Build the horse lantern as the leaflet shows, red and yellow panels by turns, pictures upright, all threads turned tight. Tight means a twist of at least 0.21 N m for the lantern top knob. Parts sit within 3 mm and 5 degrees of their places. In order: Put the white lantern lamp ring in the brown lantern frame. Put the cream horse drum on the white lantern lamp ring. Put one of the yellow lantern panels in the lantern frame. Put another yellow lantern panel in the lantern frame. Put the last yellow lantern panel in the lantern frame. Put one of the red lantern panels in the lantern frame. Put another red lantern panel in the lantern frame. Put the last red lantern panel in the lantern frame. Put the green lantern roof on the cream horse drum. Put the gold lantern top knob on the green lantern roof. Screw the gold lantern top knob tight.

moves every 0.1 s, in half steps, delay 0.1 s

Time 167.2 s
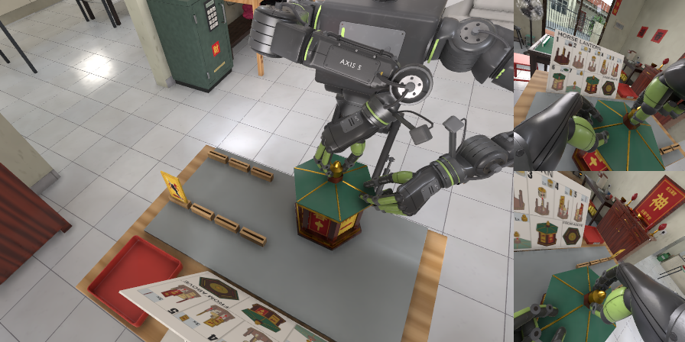C550 R535631353496600499400496496019t514529624i524562625m507563625r490542556l478542551e504576404 L552641343426553541548500587009t515470624i515437625m506456574r490460566l479461560e674614361

R499496504500522500500
hold
R497496506500502500500 Lt499499500
Rt506528490m498485493
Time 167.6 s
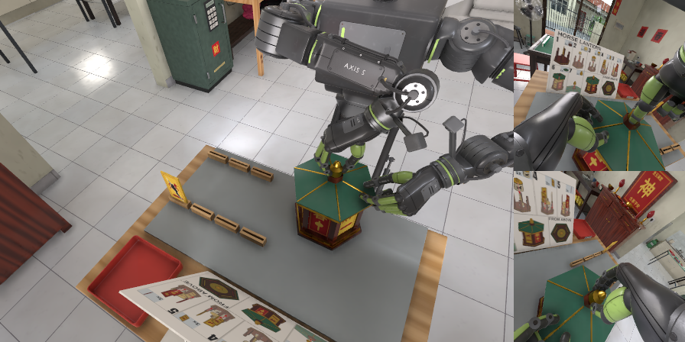C550 R535631353496600500400496509019t513529624i524562625m507563625r490543556l478542551e507576403 L552641343426553541549500587009t515470624i515437625m506456574r490460566l479461560e674614361

Rt505524492i498490497m498487495 Li499499501
R499498504t501510498i499496499m500495498
Rt499499500i500501500m501501500
Rt499497500i500503500m501503500
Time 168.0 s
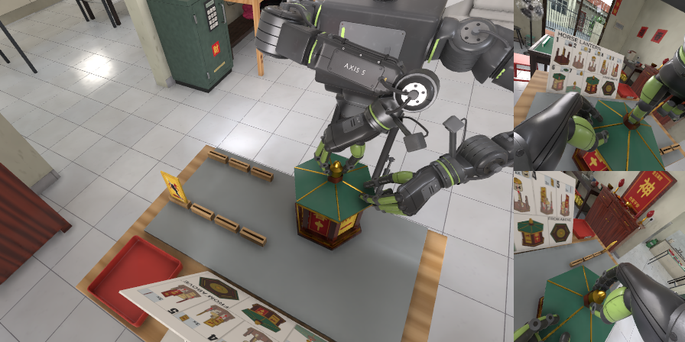C550 R535631353496600500401496509020t515528624i524563625m506563625r490543556l478542551e507576403 L552641343426553541548500587008t515470624i515437626m506456574r490460566l479461560e674614361

Rt499496500i500504500m501505500 Lt499500500
Rt499492500i500509500m500510500r500500503l501498502
Rt500494500m500507500r500499504l501498503
Rt501497500i500505500r500498507l501498506 Li500499499
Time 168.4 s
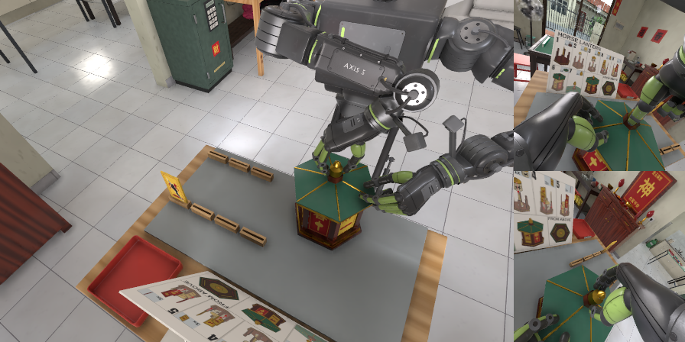C550 R535631353496600500401496509034t514522625i524570625m507571626r490542557l479541552e508576403 L552641343426553541548501587008t515470624i515437626m506456574r490460566l479461560e674614361

Rl500499505
Rr500500504l500499503
Rr500500502l500500502
Rr500500502l500500502 Li500500501
hold
